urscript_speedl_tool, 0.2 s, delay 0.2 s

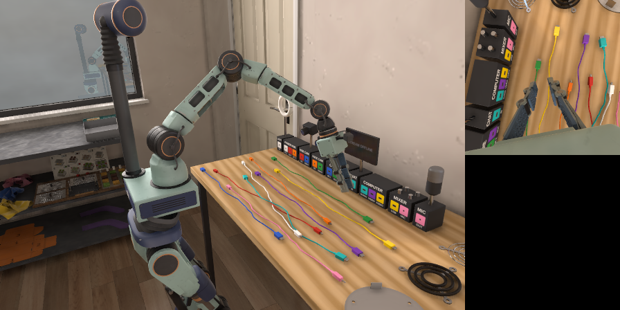R 368 561 1089, 29 92 -27, -67 0 -74, 29. Base. Camera 685, -2 36 93, 100 6 0

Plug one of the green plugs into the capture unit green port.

speedl(in_tool([0.062, -0.028, 0.161, -0.23, 0.18, 0.46]), a=5)
rq_move(202)
set_base([0.000, 0.000, 0.00])
